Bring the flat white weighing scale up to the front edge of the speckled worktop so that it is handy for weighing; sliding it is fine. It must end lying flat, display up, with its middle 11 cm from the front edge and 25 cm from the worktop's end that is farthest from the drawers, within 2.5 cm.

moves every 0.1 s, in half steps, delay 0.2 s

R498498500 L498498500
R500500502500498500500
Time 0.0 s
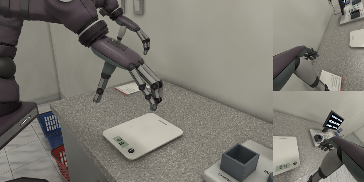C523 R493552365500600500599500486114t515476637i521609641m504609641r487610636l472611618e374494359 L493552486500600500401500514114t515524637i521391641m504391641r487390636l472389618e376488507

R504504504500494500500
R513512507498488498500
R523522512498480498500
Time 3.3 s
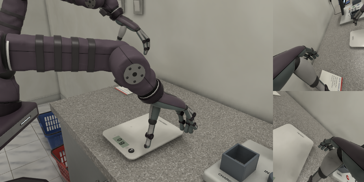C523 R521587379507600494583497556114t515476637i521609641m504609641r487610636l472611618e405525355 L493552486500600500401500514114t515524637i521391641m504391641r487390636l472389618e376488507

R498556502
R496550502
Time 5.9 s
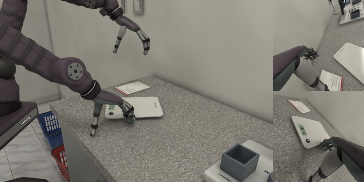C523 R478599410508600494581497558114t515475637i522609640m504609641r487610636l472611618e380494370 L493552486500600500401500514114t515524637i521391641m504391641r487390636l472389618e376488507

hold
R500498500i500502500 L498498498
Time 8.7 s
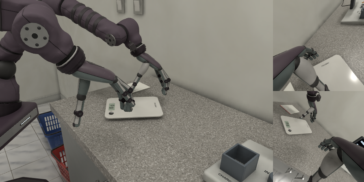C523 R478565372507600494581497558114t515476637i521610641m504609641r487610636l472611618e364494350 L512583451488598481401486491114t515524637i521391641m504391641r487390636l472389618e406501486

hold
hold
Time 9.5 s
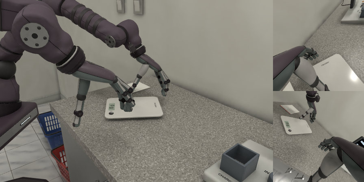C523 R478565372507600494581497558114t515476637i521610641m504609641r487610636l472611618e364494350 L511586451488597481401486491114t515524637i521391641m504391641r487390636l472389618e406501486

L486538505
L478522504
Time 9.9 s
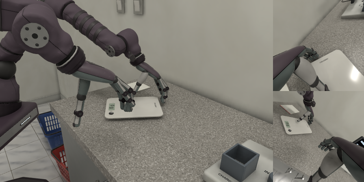C523 R478565372507600494581497558114t515476637i521610641m504609641r487610636l472611618e364494350 L510595453488597482401486491114t515524637i521391641m504391641r487390636l472389618e407502486

L456500498500486500500
L442500497500480500500
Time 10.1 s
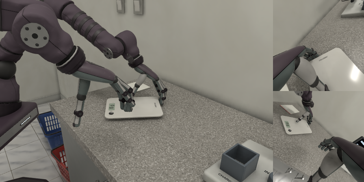C523 R478565372507600494581497558114t515476637i521610641m504609641r487610636l472611618e364494350 L509595453488598481401486491114t515524637i521391641m504390640r487390636l472389618e406501485

L429500495500472500500m500503501
L421500491500470500500i500503501m500504501r500503501
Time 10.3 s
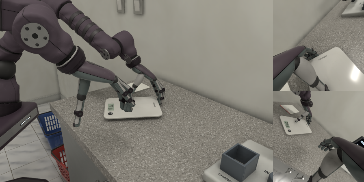C523 R478565372507600494581497558114t515476637i521610641m504609641r487610636l472611618e364494350 L506595453489598481402486488114t515524637i521389640m504388640r487388635l472389618e404500485

L416500488500468500500
L416500486500468502500m500504500r500503501e439466468
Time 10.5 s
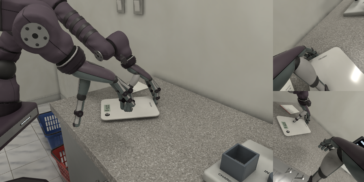C523 R478565372507600494581497558114t515476637i521610641m504609641r487610636l472611618e364494350 L500595452491598480403487479114t515525637i521389640m504388640r487388635l472389618e398495481

L416498482500468502500i500503501m500504500r500503500
L418500480500468502500m500504500
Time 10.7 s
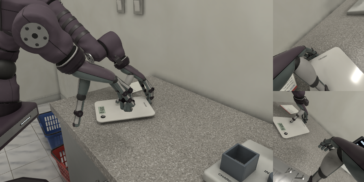C523 R478565372507600494581497558114t515476637i521610641m504609641r487610636l472611618e364494350 L496595451492598480405487473114t515525637i521389640m504389641r487389636l472389618e395493479

L417500474500468502500m500504500r500503500
L419500471500468500500i500503500
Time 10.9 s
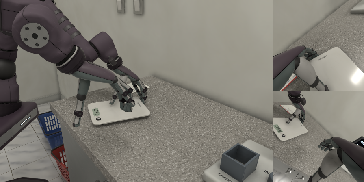C523 R478565372507600494581497558114t515476637i521610641m504609641r487610636l472611618e364494350 L488595450494598479408486463114t515524637i521390641m504390640r487390636l472389618e388489475

L423498467500470500500m500504501
L429498469500472500500
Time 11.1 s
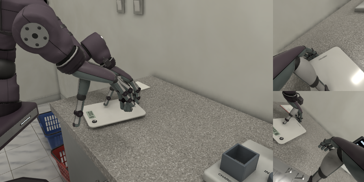C523 R478565372507600494581497558114t515476637i521610641m504609641r487610636l472611618e364494350 L483595448495598478411486457114t515525637i521390641m504390640r487390636l472389618e385489474

L443498471500476500500r500501501
L458500480500482502500r500500501
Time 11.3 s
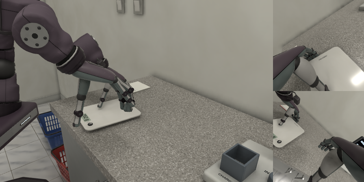C523 R478565372507600494581497558114t515476637i521610641m504609641r487610636l472611618e364494350 L477595446498598478415486449114t515525637i521391640m504391640r487391636l472389618e381487471

L475500486r500499500
hold
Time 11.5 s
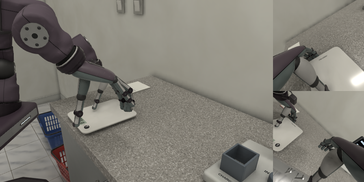C523 R478565372507600494581497558114t515476637i521610641m504609641r487610636l472611618e364494350 L473595444499597478419486443114t515525637i521391640m504391641r487392636l472389618e377486469

Li500501501m501502500r500499499
Lr500499500
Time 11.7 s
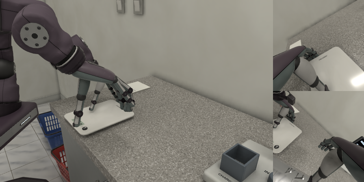C523 R478565372507600495581497558114t515476637i521610641m504609641r487610636l472611618e364494350 L470595442500598478421486440114t515525637i521391640m504391641r487391636l472389618e376486468

L496498498500500500500
Lm500502500
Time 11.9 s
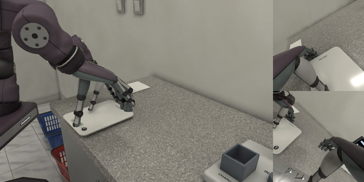C523 R478565372507600494581497558114t515476637i521610641m504609641r487610636l472611618e364494350 L470595442500598478422486439114t515525637i521391640m504391641r487391636l472389618e376486468

hold
L498498500
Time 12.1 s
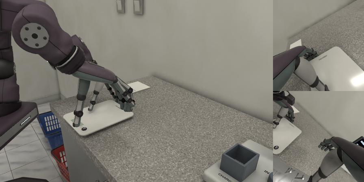C523 R478565372507600494581497558114t515476637i521610641m504609641r487610636l472611618e364494350 L470595442500598478422486439114t515525637i521390641m504391641r487390636l472389618e375486468

L502496504
L511490509
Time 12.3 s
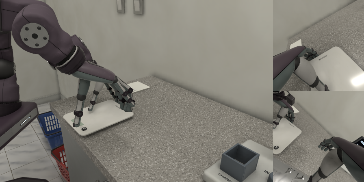C523 R478565372507600494581497558114t515476637i521610641m504609641r487610636l472611618e364494350 L470595442500598478422486439114t515525637i521390641m504390640r487390636l472389618e375486468

L520478516i499502500
L526466522i500500499m499500500
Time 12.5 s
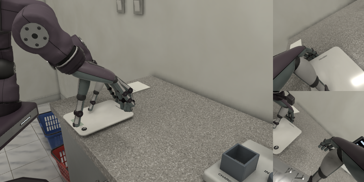C523 R478565372507600495581497558114t515476637i521610641m504609641r487610636l472611618e364494350 L470595442500598478422486439114t515525637i521391641m504391640r487390636l472389618e376486468

L533450529i500499499m500498500
L534438539
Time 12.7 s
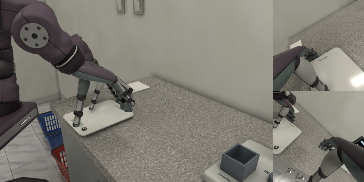C523 R478565372508600495581497558114t515476637i521610641m504609641r487610636l472611618e364494350 L471594443500598478422486439114t515525637i521392641m504393641r487390636l472389618e376486469

L531430551i500499500
L522430564
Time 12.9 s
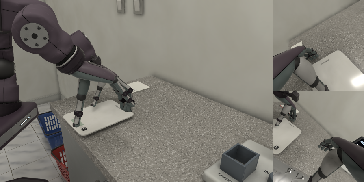C523 R478565372508600495581497558114t515476637i521610641m504609641r487610636l472611618e364494350 L474591445500598478422486439114t515525637i521392640m504392641r487390636l472389618e377486471

L515428579
L511426593
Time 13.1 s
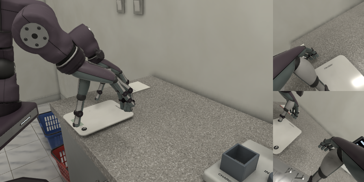C523 R478565372508600495581497558114t515476637i521610641m504609641r487610636l472611618e364494350 L477586448500598478422486439114t515525637i521391640m504391641r487390636l472389618e377485475

L510422604
L508422606
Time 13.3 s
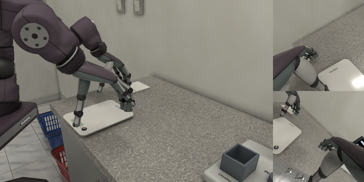C523 R478565372507600495581497558114t515476637i521610641m504609641r487610636l472611618e364494350 L478580454500598478422486439114t515525637i521391640m504391641r487390636l472389618e376484481

L505430598
L504440582
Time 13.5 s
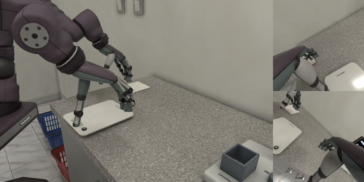C523 R478565372507600495581497558114t515476637i521610641m504609641r487610636l472611618e364494350 L479573464500597478422486439114t515525637i521391640m504391641r487390636l472389618e373484490

L502454562
L502468542
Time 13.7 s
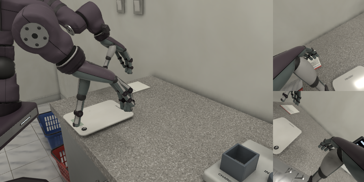C523 R478565372507600495581497558114t515476637i521610641m504609641r487610636l472611618e364494350 L480568470500597478422486440114t515525637i521391640m504391641r487390636l472389618e372484493

L500480524
hold
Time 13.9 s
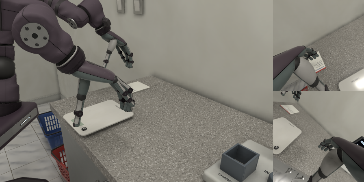C523 R478565372507600494581497558114t515476637i521610641m504609641r487610636l472611618e364494350 L480564476500597478422486439114t515525637i521391640m504391641r487390636l472389618e370484497

hold
hold
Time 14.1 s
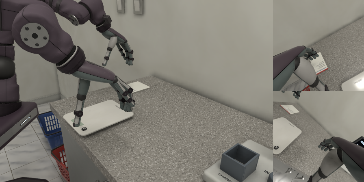C523 R478565372507600494581497558114t515476637i521610641m504609641r487610636l472611618e364494350 L480562478500597478422486440114t515525637i521391640m504391641r487390636l472389618e370484498

hold
hold
